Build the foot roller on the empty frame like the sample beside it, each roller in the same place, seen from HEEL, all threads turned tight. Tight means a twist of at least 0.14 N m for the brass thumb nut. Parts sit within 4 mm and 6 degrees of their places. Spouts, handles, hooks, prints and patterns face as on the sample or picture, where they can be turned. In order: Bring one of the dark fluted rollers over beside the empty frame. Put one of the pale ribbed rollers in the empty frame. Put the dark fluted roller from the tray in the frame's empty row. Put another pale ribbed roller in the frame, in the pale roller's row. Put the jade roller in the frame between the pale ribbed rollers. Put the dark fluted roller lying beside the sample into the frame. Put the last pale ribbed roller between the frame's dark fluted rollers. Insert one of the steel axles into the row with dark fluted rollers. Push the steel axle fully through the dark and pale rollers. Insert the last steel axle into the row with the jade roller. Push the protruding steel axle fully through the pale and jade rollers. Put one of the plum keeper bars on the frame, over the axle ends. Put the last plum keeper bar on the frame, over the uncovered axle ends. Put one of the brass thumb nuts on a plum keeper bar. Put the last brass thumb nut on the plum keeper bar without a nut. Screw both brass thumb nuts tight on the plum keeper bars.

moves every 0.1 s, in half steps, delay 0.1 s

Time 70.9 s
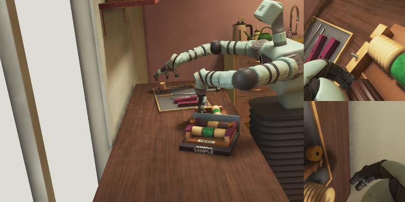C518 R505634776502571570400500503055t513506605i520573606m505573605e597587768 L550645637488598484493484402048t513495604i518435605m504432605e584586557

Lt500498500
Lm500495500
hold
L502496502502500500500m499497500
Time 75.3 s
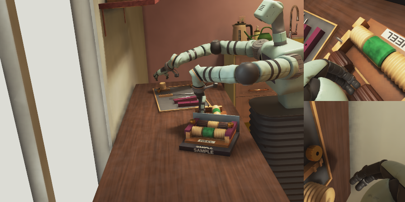C518 R505634776502571570400500503055t513506605i520573606m505573605e597587767 L549641622496594466488466407034t513484604i518437605m503437605e585579556

R503520506502500502500 L503476506t500503500i500497500m500497500
R503532510 L502462500502494500500t500509500i500492500m500492500e504476500
R503540512t500503500i500499500m500497500 L501454490504484500500i500492500m500492500
R503538510t500505500i500497500m500495500 L500466484508470501500i500494500m500494500
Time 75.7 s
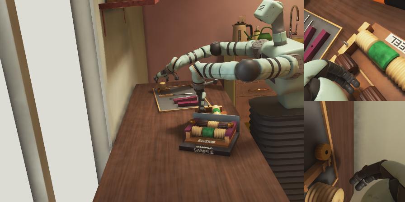C518 R505640777502571571400500503055t513506605i520573606m505573605e597589767 L549635622497594467492467406044t513489604i518432605m503432605e586576556

R503530508 L500482482512458503500
R505524505t499504500i500497500m500495500 L498486480514452502500
R502516504t499504500i500496500m500495500 L498488480514452500500
R502506502t500504500i500496500m500495500 L498490482514452500500
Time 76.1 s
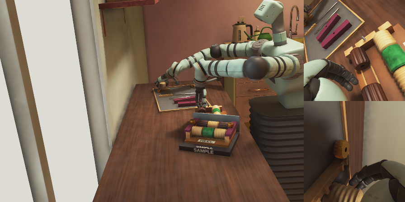C518 R505647779502570571400500503046t513510605i520570606m505567605e597593767 L548631618505597476523476406052t513493604i518428605m503428605e592573549

Rt500504500i500496500m500495500 L498490482514452502500
Rt500504500i500495500m500495500 L500488482514452502500
Rt500499500i500494500m500500499 L500488482512452503500
Ri500494500 L500490482512450503500
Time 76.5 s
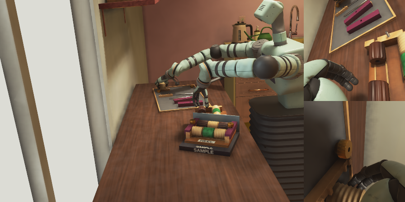C518 R505648780502570571400500503039t513513605i520565606m505564606e597594767 L548630615511599490557486419052t513493604i518428605m503428605e599572543

Rt500501499i500498499m500498499 L500490482514450502500
Rt501509499i499497499m500495499 L500490482514452502500
Rt501516498i499495499m500492499 L500488484514452502500
Rt501519497i499493499m500492498 L500488484514450500500
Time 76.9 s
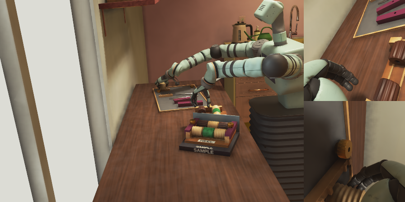C518 R505648780502571571400500503038t513512604i520563605m505562605e597594767 L547628611510599504583494445052t513493604i518428605m503428605e606570538

Ri499492499m500492498 L500490482514452500500
Rm500491498 L500492484512456503500
Ri499491499 L503492488510462503500
L503492490506474501500
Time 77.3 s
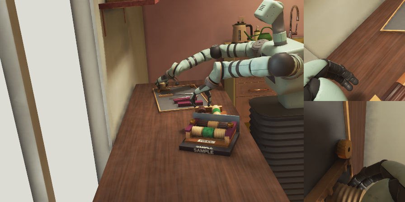C518 R505648780502571571400500503036t513514604i520563606m505562605e597594767 L547626608505598517597499477052t513493604i518428605m503428605e611569536

L501494494504484500500
L502496498502492500500
hold
hold
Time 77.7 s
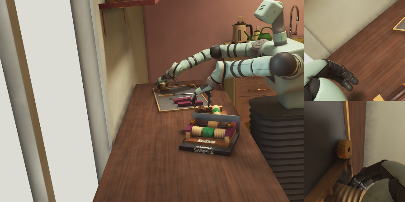C518 R505648780502571571400500503036t513513605i520562606m505562605e597594767 L546626607503598521599500488052t513493604i518428605m503428605e612569535

R504484500 L502498502500500500500
R505470495498500500500
R511460473492500501500
R518454448484500502500
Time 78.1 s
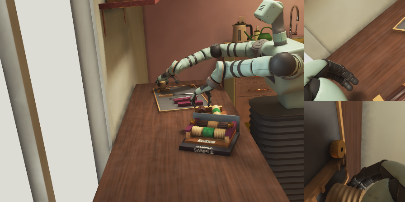C518 R506644778501572570400500503036t513513605i520562606m505562605e597593767 L546626607503598520599500488052t513493604i518428605m503428605e612569535

R527462420476502503500e505474507
R534478397468502502500e502480504 Le496494502
R537484387464502500500e500488500
R539484385462502503500e496490497
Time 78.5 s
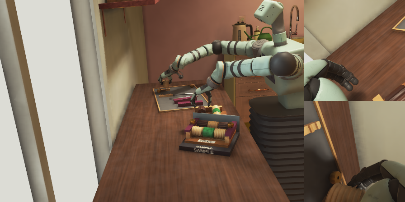C518 R512638759500584554400498503036t513513605i520562606m505562605e599587770 L547626607503598521599500487052t513493604i518428605m503428605e612568535

R539486385462502503500
R539488385462502501500
R538488383462502503500 L502496500
R539488385462502503500
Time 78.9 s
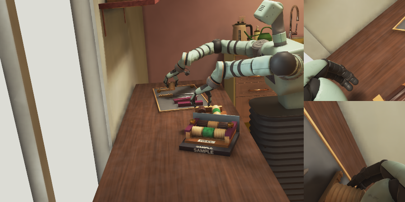C518 R520636732499596529400497505036t513513605i520562606m505562605e599586769 L546626607503598521599500487052t513493604i518428605m503428605e612568535

R539488385462502501500
R539488385462502501500
R539488385462502503500
R539490385462502503500
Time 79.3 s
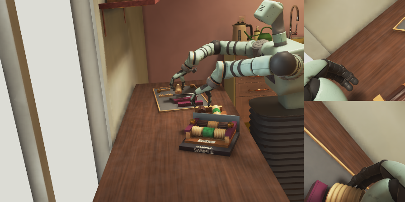C518 R528634706497600501400497508036t513513605i520562606m505562605e596587766 L546626607503598521599500488052t513493604i518428605m503428605e612568535

R539490385462502503500e476514467
R539490387464502502500
R539490387464502502500
R539490389462502503500
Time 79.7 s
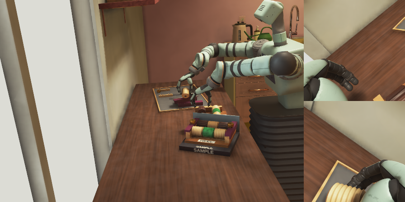C518 R535632679495596474401498510036t512513604i520562606m505562605e591590759 L546626607503598521599500488052t513493604i518428605m503428605e612568535

R539490389462502503500
R537490387462500503500
R537490389464500504500
R538494393464502504500
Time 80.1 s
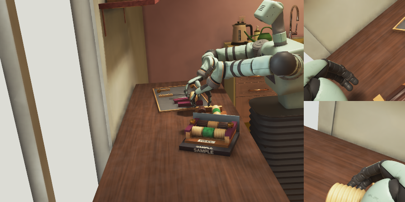C518 R543630653493585448401499512036t512513604i520562606m505562605e585598748 L546626607503598521599500488052t513493604i518428605m503428605e612568535

R533500407468502504500e491548441
R526510428476500501500
R515518460486500502500
R507522487
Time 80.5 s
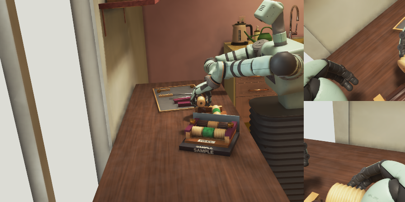C518 R549631633491573432401500513036t512513604i520562606m505562605e583608735 L546626607503598521599500488052t513493604i518428605m503428605e612568535

R504514500498500500500
R502504504498500500500
Rm500490497
R502496502
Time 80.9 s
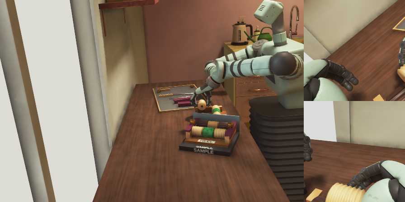C518 R550635632491571430401500513036t512513604i520562606m505562605e584612733 L546626607503598521599500487052t513493604i518428605m503428605e612568535

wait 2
R502496504
hold
R502496504
hold
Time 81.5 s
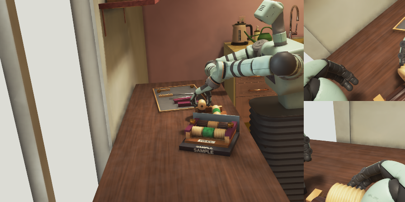C518 R550634633491571430401500513036t512513605i520562606m505562605e584612734 L546626607503598521599500488052t513493604i518428605m503428605e612568535

hold
R502506502498500500500
R502516504496500500500
R502528504
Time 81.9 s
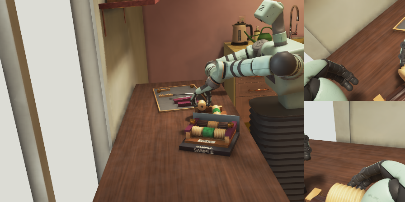C518 R550636633491571430401500513036t512513605i520562606m505562605e584613734 L546626607503598521599500488052t513493604i518428605m503428605e612568535

R502538504498500500500
R502536502e508520503
R502528502e506512501
R504522502
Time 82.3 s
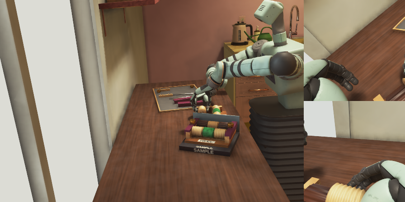C518 R550644633491570429401500513036t512513605i520562606m505562605e586618735 L546626607503598521599500488052t513493604i518428605m503428605e612568535

R502514502t501513498i500494499m499493498
Rt500504500i500498500m500497500
R502498502t500499500i500501500m500501500
Rt500499500i500502500
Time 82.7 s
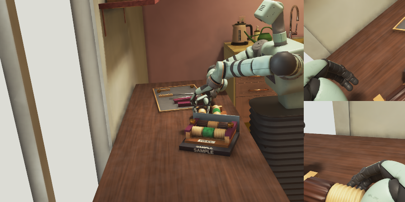C518 R550647633491570429401500513038t512512605i520563606m505562606e587620735 L546626607503598521599500488052t513493604i518428605m503428605e612568535

Rt500499500i500502500m500502500
Rt500498500i500503500m500502500
Rt500495500i500507500m500507500
hold
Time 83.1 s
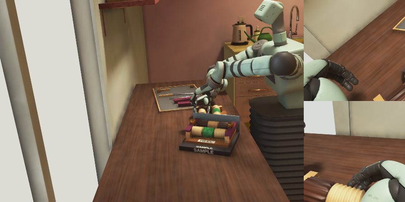C518 R550647633491570429401500513042t512510605i520565606m505565606e587620735 L546626607503598521599500488052t513493604i518428605m503428605e612568535

Rt501498500
Rt501501500i500501500
hold
Rt500501500
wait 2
R502488502
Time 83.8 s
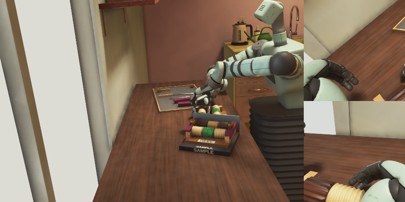C518 R550647633491570429401500513050t513508605i520570606m505571606e587620735 L546626607503598521599500488052t513493604i518428605m503428605e612568535

R502478502
R502464502
R502454502
R502462502e490474501
